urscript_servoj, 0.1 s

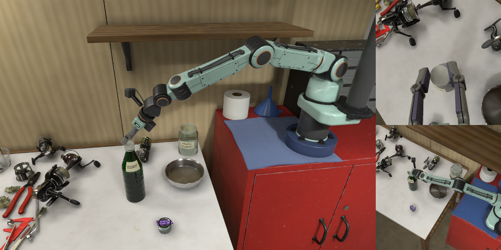R joints -16 71 -16 50 12 31 35, 632 19 248, 54 -30 -79, -49 -87 0, 26. Camera 544 698 661, -12 -86 -49, -99 14 0
servoj([-0.2842, 1.2306, -0.2770, 0.8810, 0.2131, 0.5336, 0.6065])
rq_move(182)

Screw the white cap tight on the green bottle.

servoj([-0.1960, 1.1243, -0.2719, 1.0926, -0.0727, 0.2894, 0.3310])
